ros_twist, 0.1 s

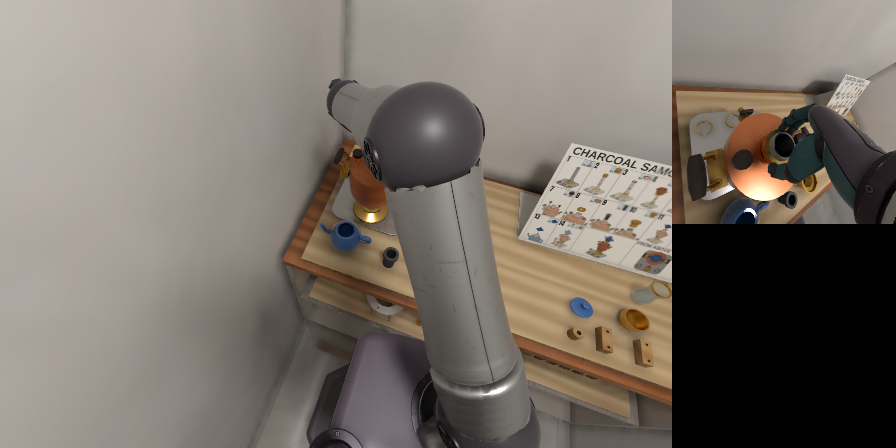R 569 268 265, 0 1 -100, 72 -69 -1, 52, tips 15 11 124, 24 78 126, 6 78 125, -10 43 56, -22 42 51. Base. Camera 4 180 857, 48 18 -86, 35 -94 0

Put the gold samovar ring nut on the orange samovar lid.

twist: {linear: {x: -0.001, y: 0.004, z: -0.003}, angular: {x: 0.00, y: -0.01, z: -0.07}}
gripper: {position: 0.037}
thumb: {thumb_x: 0.000, thumb_y: 0.000, thumb_z: 0.000}
index: {index_x: 0.000, index_y: 0.000, index_z: 0.000}
middle: {middle_x: 0.000, middle_y: 0.000, middle_z: 0.000}
ring: {ring_x: 0.000, ring_y: 0.000, ring_z: 0.000}
little: {little_x: 0.000, little_y: 0.000, little_z: 0.000}
cmd_vel: {linear: {x: 0.000, y: 0.000}, angular: {z: 0.00}}
